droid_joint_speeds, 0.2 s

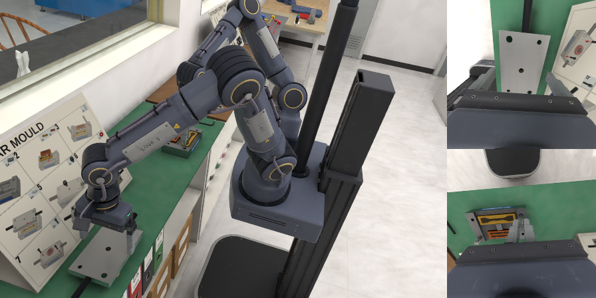R joints -18 43 30 105 -41 59 72, 364 42 84, 1 1 -100, -1 100 1, 11. L joints 39 22 -3 93 -17 53 -122, 372 517 66, 0 0 -100, 100 0 0, 110. Torso joints 509. Base. Camera 45 984 724, 16 -81 -56, -95 -27 13

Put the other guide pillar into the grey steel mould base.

[0.00, 0.02, -0.03, 0.04, -0.03, -0.06, 0.02, 1.00, 0.00, 0.00, 0.00, 0.00, 0.00, 0.00, 0.00, 0.00, 0.000, 0.000, 0.000, 0.00]
